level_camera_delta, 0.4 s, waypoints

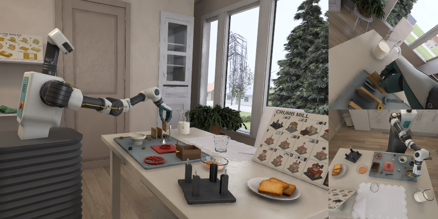R 10 275 1560, 0 100 0, 84 0 54, 1, tips 17 38 125, 21 57 125, 3 52 126, -13 49 121, -27 50 109. Base. Camera 1143, 0 12 99, 100 -3 0

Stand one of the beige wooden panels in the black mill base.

R500493500500500500499t499517493i499490496m501493497r500499500l500500500 B500500500
